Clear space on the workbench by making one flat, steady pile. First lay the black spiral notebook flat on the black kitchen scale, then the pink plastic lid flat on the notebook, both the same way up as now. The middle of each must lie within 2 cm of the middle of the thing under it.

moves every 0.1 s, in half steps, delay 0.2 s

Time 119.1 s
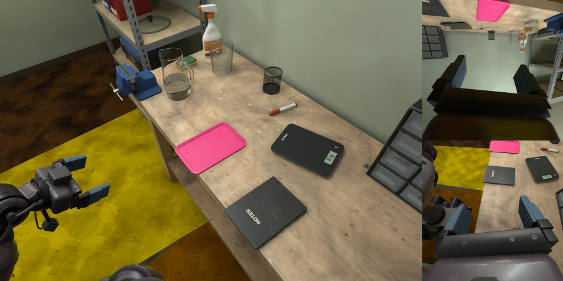C547 R576624271442545568569484570094e613679199 L419624341557547568431482570094e362652244

hold
R499494498e500490494 L497496499
R497480497501500497500e499470481 L495486498501500497500e493484494
R494462496e495448470 L494472496e484466491
R492450495501500497500e487434466 L493458494501500497500e474448493
R492442497502500499500e483428466 L494448496502500499500e467436498
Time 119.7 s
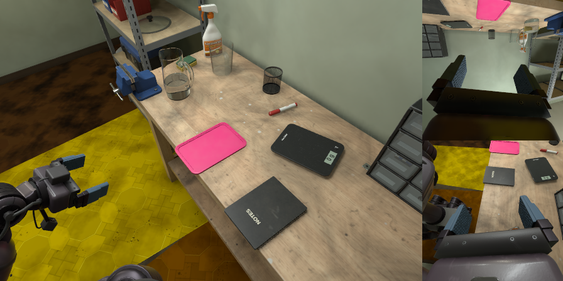C547 R575621270442545568569482570094e613676198 L419622340558546568431483570094e362651244

R497442497e480428469 L497446497502500499500e464432501
R499452498e476436471 L497454499e463434504
R500458500499500498500e475442473 L499458498e461436504
R498458501e474442476 L499458498e462436506
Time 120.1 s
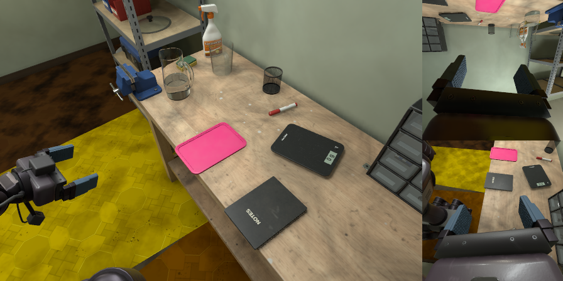C547 R574608269442545568569481570094e610660191 L417611339558544569430483570094e356639243

R498458501e474442476 L500458500e456454526
R501460502e472446477 L497464499498500501500e447518585
R503462503e472446479 L486468501496494501500e449570640
R501460504e472444479 L473470508493486503500e471586681
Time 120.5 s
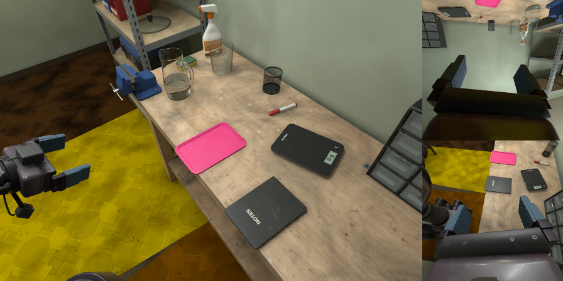C547 R573599269443545568568481570094e604648186 L417602339558545568431483570094e347627246

R503464501e473446480 L479476508490488506500e497564690
R505468502499502503500e472448483 L497482508488494513500e525538698
R506468504e472448483 L523466508496504517500e560510721
R506468504499500503500e472446483 L532446505506508504500e592502711
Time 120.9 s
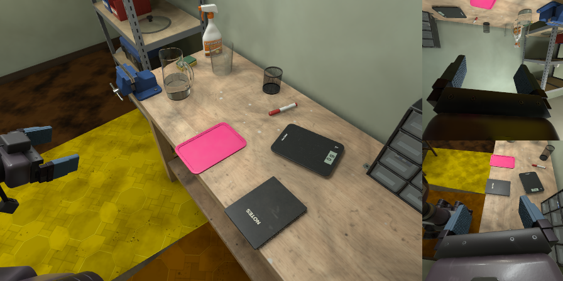C547 R574590269443545568568481570094e599636182 L413597340552550569427485567094e340641280

R507478506e472450483 L525442499513510489500e605510661
R508492503499500503500e479468485 L512462498509506486500e584510596
R505502502e492486490 L507486502502502495500e546504547
R505508502
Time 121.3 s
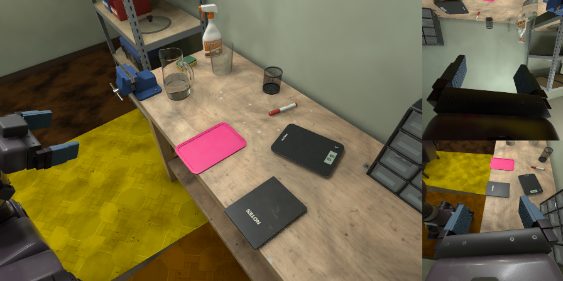C547 R575585270442545568569483571094e593625178 L418587340556547568431482570094e357644320

hold
hold
hold
L521504511501508504500e483496485
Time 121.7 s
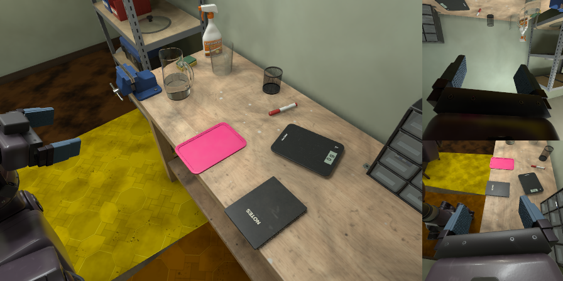C547 R576586271441544568569484570094e592624177 L420586341557547568431483570094e363645326

L547510527504518509500e467488470
L572516543506530515500e473480480
L593520552509538518500e497478510
L609528554514540518500
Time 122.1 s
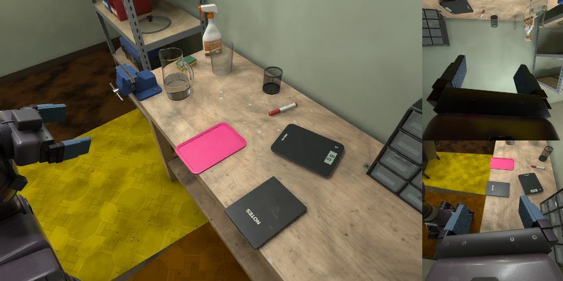C547 R576586271442545568569483570094e592624177 L426588344560549564438479575094e360643323

L616534551515540518500
L618538540517540515500
L617540532518540514500
L618546527522538513500
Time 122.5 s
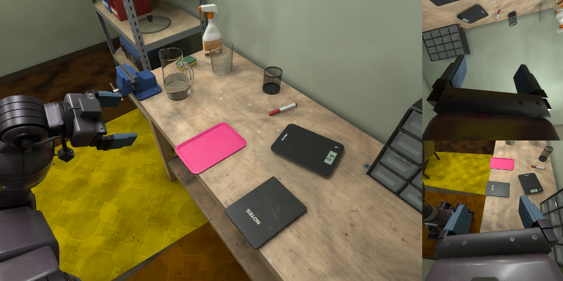C547 R576586271442545568569483570094e592624177 L449595356569553549465465587094e362639328

L618552523522538513500
L616556513522538513500e539474541
L616558506524536512500e544466543
L613564499527536513500
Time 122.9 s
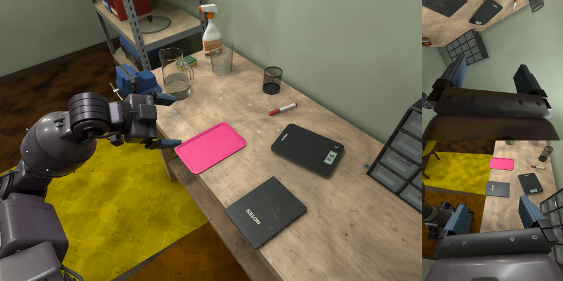C547 R576586271442545568569483570094e592623177 L473606361576554537494450586094e368634336

L609568492527538513500
L599570485527536513500
L590568482526534511500
L582568479525532510500
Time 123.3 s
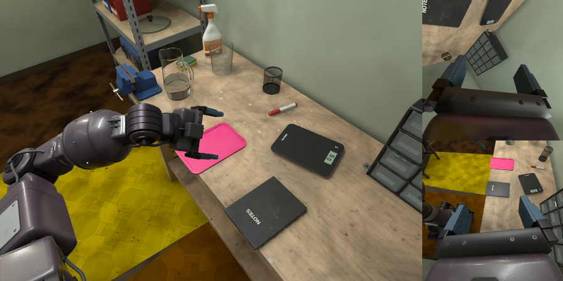C547 R576586271442545568569483570094e592623177 L496620360579556526521436574094e377625345

L579570476525532510500e566504532
L577574472528534511500e577562528
L578584463530536512500e583584521
L576594458533540513500e580576514
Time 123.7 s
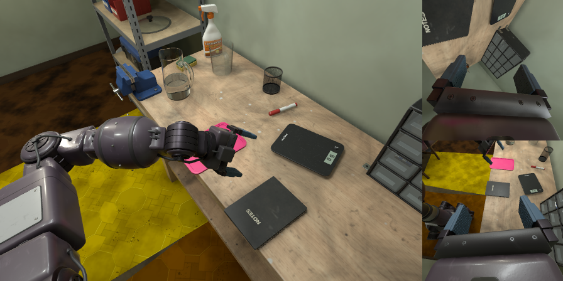C547 R576586271442545568569483570094e591623177 L513635356579558519541427554094e389618352

L567598452535542512500e571562507
L558602452532540511500
L548602464524532508500
L540594480517520504500
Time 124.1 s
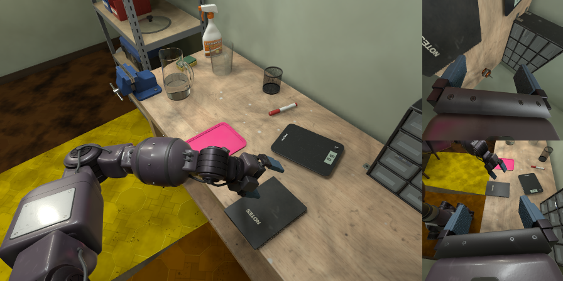C547 R576586271442545568569483570094e592623177 L528655347578562510560422521094e406634355

L524570491
L512546498503502501500
L504530500
L503522501
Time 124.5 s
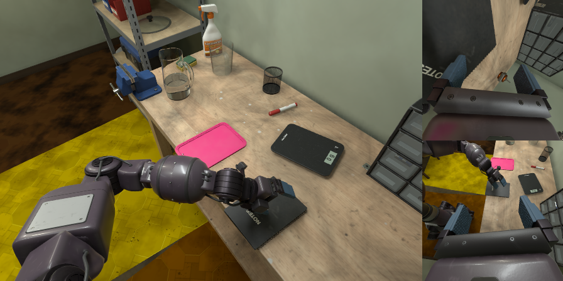C547 R576586271442545568569483570094e592623177 L535673343577564507564423505094e414646353

hold
L500508500
hold
hold
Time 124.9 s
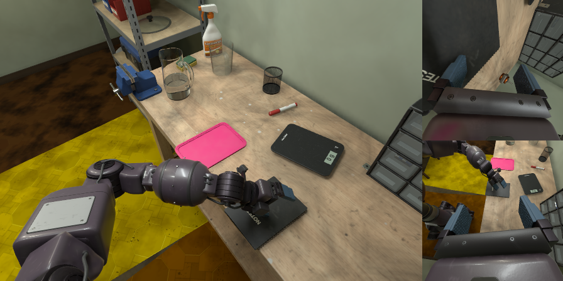C547 R576585270442545568569483570094e592623177 L536676343577564507564423505093e415648352

hold
L497508499
L489506494500500496500
L475506486500500494500
L459506477501500491500
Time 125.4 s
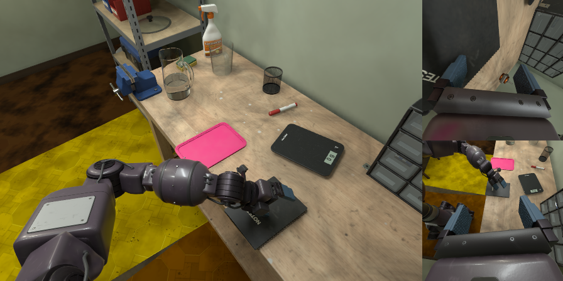C547 R576586271442545568569483570094e592623177 L535676343577564507564423505093e415648353

L453504473502500489500
L459504477500500489500
L470502484501500491500
L476488488500504494500
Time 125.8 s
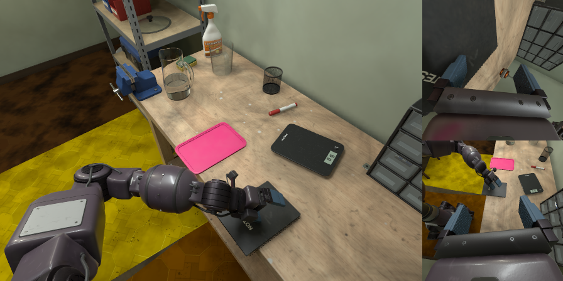C547 R576586271442545568569483570094e592623177 L527675338581558507558418504093e406649350

L471474492499508492500
L451472495499520486500
L431486493498532477500
L428496491497534475500
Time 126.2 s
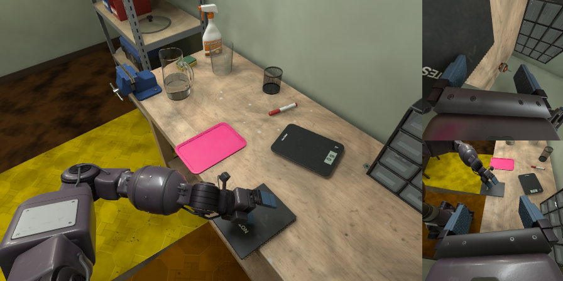C547 R576586271442545568569483570094e592623177 L522672336585552503552415502094e399647349

L437500492498530477500
L442498495496526480500
L443496503497524482500
R500500500 L441496508497524482500
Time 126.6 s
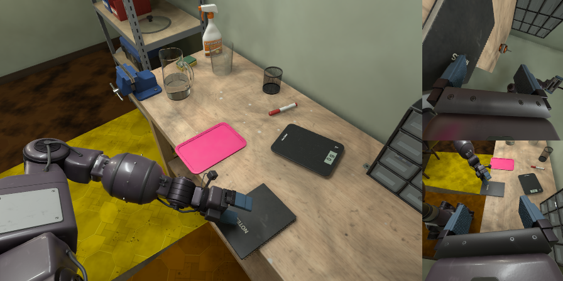C547 R576586271442545568569483570094e592623177 L507670334591538482537407493094e386622350

L440500511495524481500
L430504523491528478500
L426516531488530475460
L447552525488520475460
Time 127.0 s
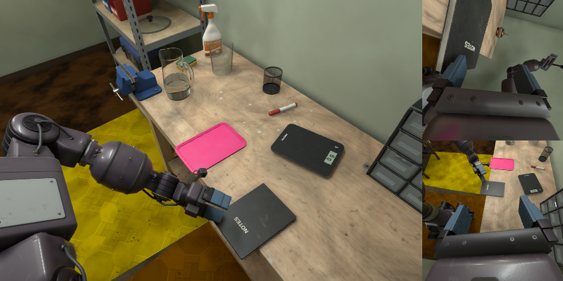C547 R576586271442545568569483570094e592623177 L494670337591524466522403491094e387602351

L476584511489508476460
L493584505491500482500
L497562503493498488500
L500532500495500493464
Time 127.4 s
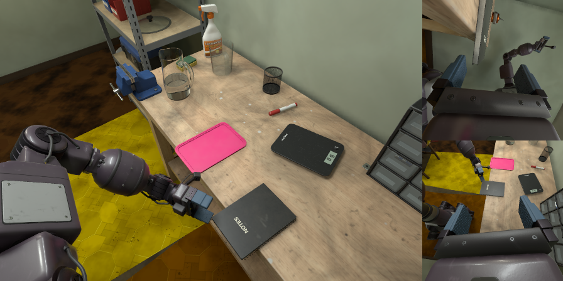C547 R576586271442545568569483570094e592623177 L484682341588505454504400497088e387612351

hold
L503502501
hold
L500500500
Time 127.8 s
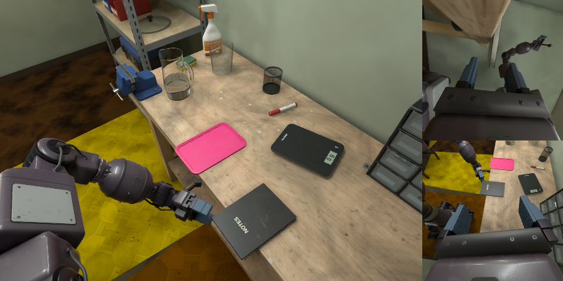C547 R576585271442545568569483570094e592623177 L484688341589500454500400500054e387623351

hold
hold
L502500499
L511500496
L524500489
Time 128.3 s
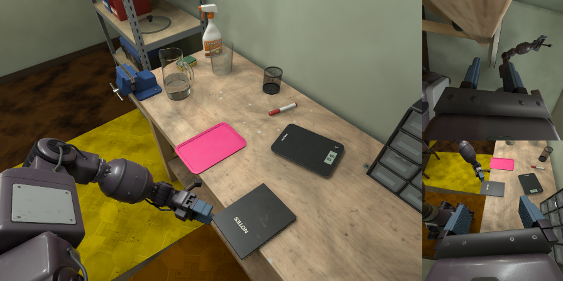C547 R576586271442545568569483570094e592623177 L484688341589500454500400500045e387623351

L535500484
L540500480500502500500
L537500484
L527502487
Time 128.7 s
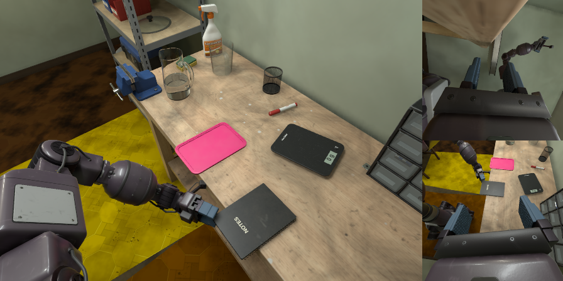C547 R576586271442545568569483570094e592623177 L489688339589500454500400500045e389625351

L515500494
L506500498
hold
L500500500500500500460
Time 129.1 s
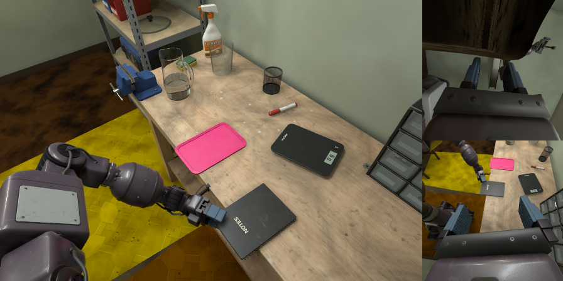C547 R576586271442545568569483570094e592623177 L494688336588500453500400500045e391629352

L500500500500500500460
L500500500500500500460
L500500500500500500463
hold
hold
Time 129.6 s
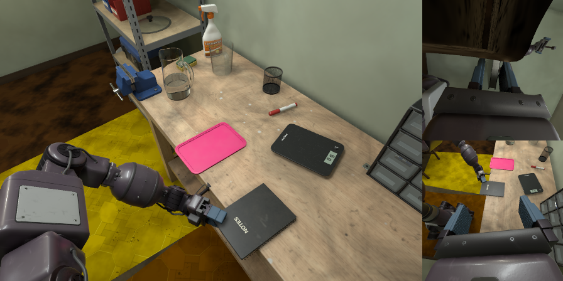C547 R576586271442545568569483570094e592623177 L494688336588500453500400500023e391629352

L500496500
L500478500
L501454502
L513428510499496498500
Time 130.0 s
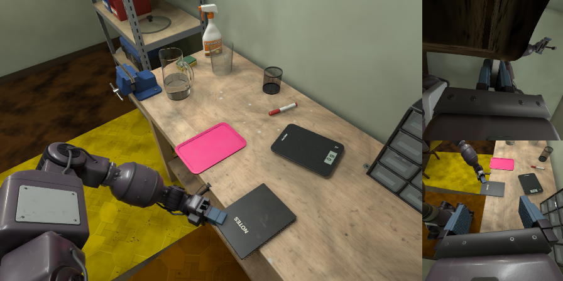C547 R576586271442545568569483570094e592623177 L494688336588501453501400500013e391628352

L528416521496492501500
L542412531494490502500
L549418537493490503500
L559434548491484505500
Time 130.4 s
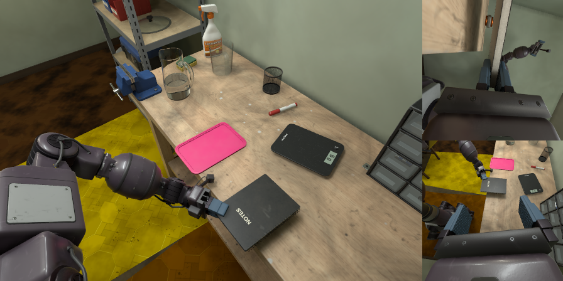C547 R576585271442545568569483570094e592623177 L497675339590502456502400501013e390618353

L570456559488478509500
L578474564487476511500
L578484562487476511500
L563490553488478509500
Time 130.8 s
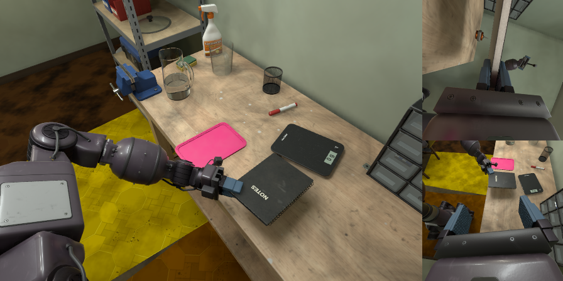C547 R576586271442545568569483570094e592623177 L510661349594505467508401508013e394613355

L545492538491484505500
L522496519496492501500
L509498507
hold
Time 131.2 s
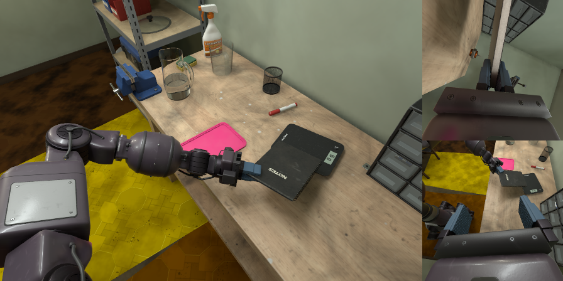C547 R576586271442545568569483570094e592623177 L523659360598511481515403519013e401617357

hold
L516500513501494497500
L535500529499486498500
L556500549497478499500
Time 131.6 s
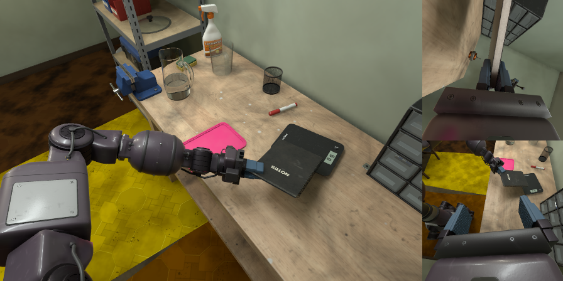C547 R576586271442545568569483570094e592623177 L524659361598511482515403519013e402617357

L570500563497472499500
L576500569497470499500
L576504569497470499500
L571516562499478498500
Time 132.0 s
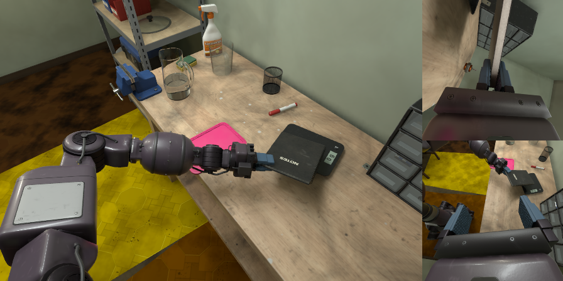C547 R576586271442545568569483570094e592623177 L535660370599512497513403522013e408627358

L561534552499486498500
L544536537
L525536520
L510528509
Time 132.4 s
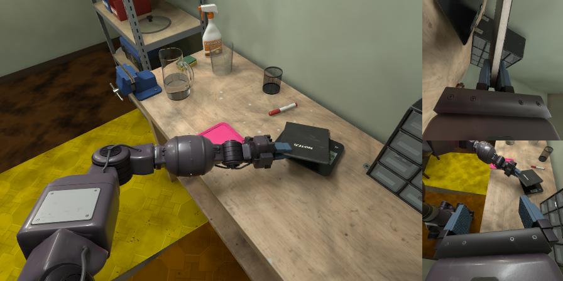C547 R576586271442545568569483570094e592623177 L550664383598513512509404526013e422639357

L503528503501500502540
L501516502501500502540
L500504500502500499540
L500500500501500497540
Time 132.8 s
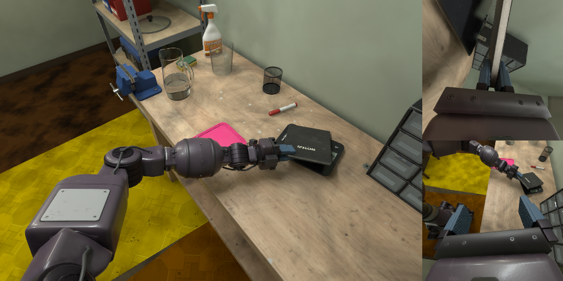C547 R576586271442545568569483570094e592623177 L553671386598513513510404526013e428641357

L500502500499500498540
L500500500500500500540
L499500498500500500540
L497498499500500500538
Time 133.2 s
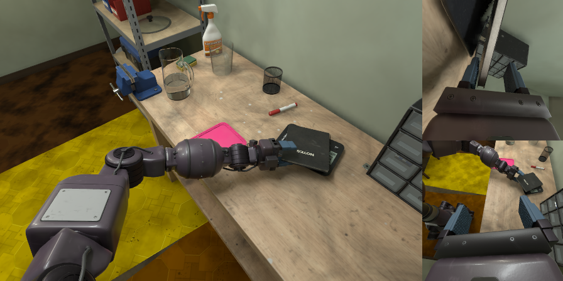C547 R576586271442545568569483570094e592623177 L553671386598513513509404526053e428641357

hold
hold
L500500500502500499500
L504506499507500502500
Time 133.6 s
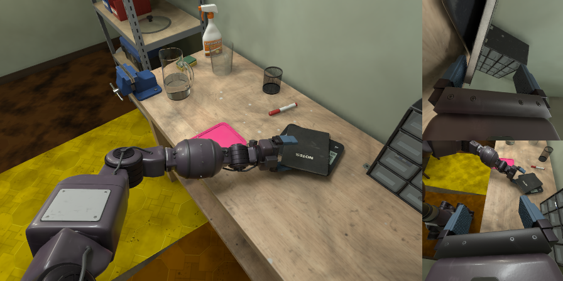C547 R576586271442545568569483570094e592623177 L553671386598513513510404526094e428641357

L506512498515500505500
L507516495523502508500
L506518493525502510500
L507516495523502510500
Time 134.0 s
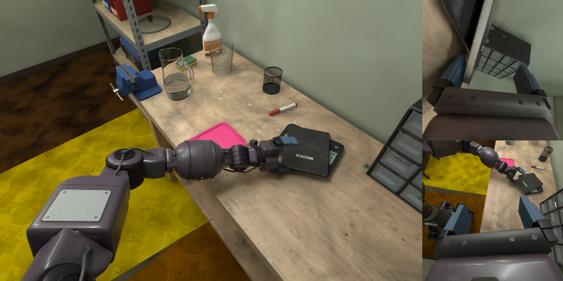C547 R576586271442545568569483570094e592623177 L554673386598514514511403520094e429643356

L505514496518502508500
L504506499
L501504497503500501500
hold
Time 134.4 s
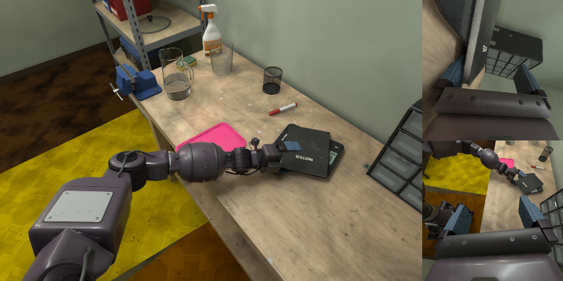C547 R576586271442545568569483570094e592623177 L555676385597518515518402504094e430644355

hold
L492500479
L483498457
L476498438
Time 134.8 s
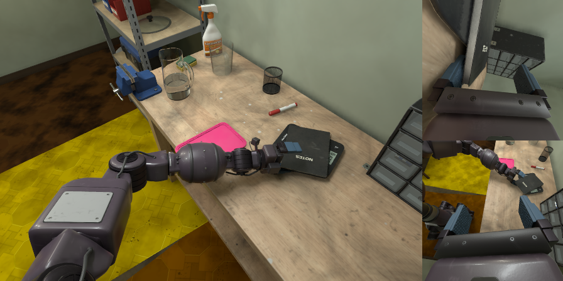C547 R576586271442545568569483570094e592623177 L555676385597519515518402502093e430645355

L477494436499500503500
L490484459497500514500e483508494
L511474483497500527500e511456522
L531474490497500525500e536448527
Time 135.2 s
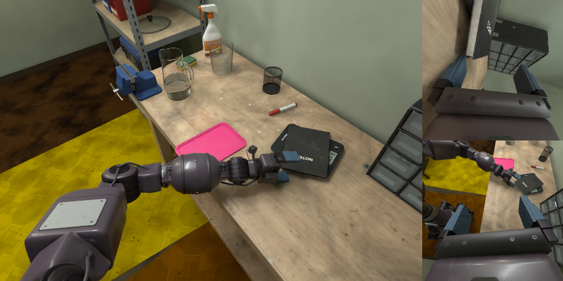C547 R576586271442545568569483570094e592623177 L551676373597520515520402503094e423654351

L545486483496500519500
L558494478
L562496478
L548498496
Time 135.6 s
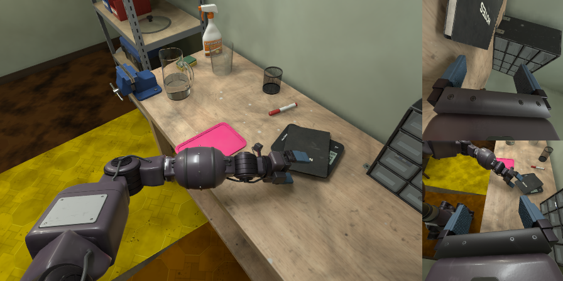C547 R576586271442545568569483570094e591623177 L556671370592535514535406505094e428647354

L529498519
R498498501 L517500532
L512500532
L508500521
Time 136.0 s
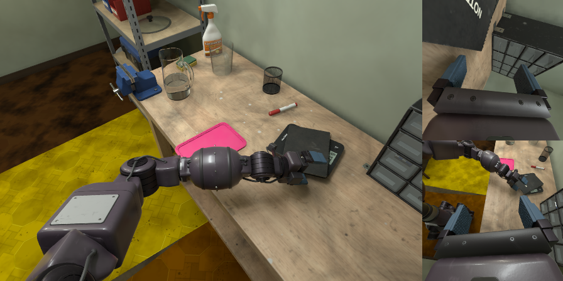C547 R576586271442545568569483570094e592623177 L567671369592536514536407505094e438648354

L500498506
R500500500 L485492489
L467482476
L448466465500500504500
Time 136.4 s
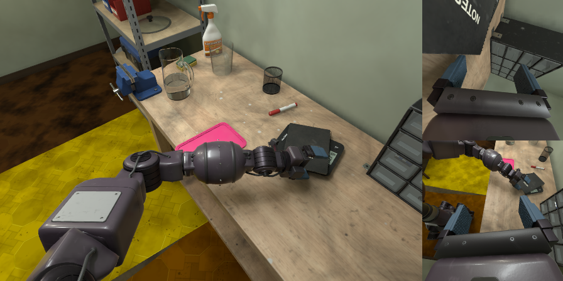C547 R576586271442545568569483570094e592623177 L568671373592536514536407505094e441644355

L435454461499500509500
L426448471498500511500
L421450485498500516500
L420452503496500519500
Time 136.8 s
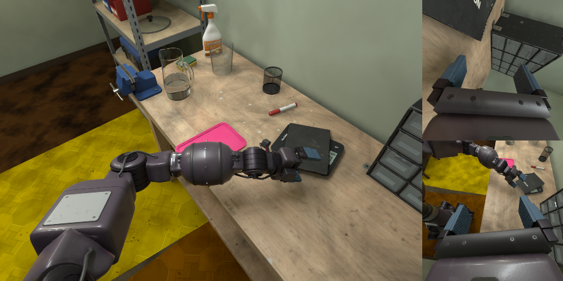C547 R576585271442545568569483570094e592623177 L558664367591539514539408506094e430644356

L421454513497502520500
L436464516498502518500
L454474514499500513500
L475488508498500507500
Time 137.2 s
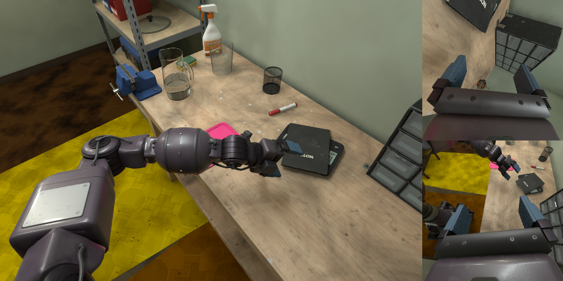C547 R576586271442545568569483570094e592623177 L542654366585550513550414508094e416628359

hold
hold
hold
hold
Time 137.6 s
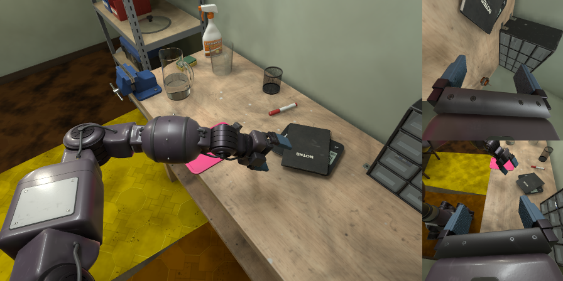C547 R576586271442545568569483570094e592623177 L535650368582555513555417508094e411620359

L487512516498500505500
L468528534494500511500
L444540556491500516500
L428544573491500516500
L415532584494498511500
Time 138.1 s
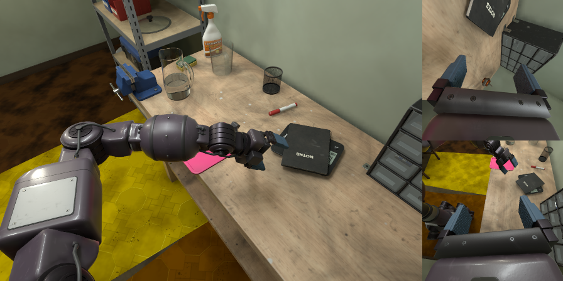C547 R576586271442545568569483570094e592623177 L532653371580559512558419510094e410618359

L410514589497498508500
L408506589498496505500
L408512589500494500500
L411524590504492499500
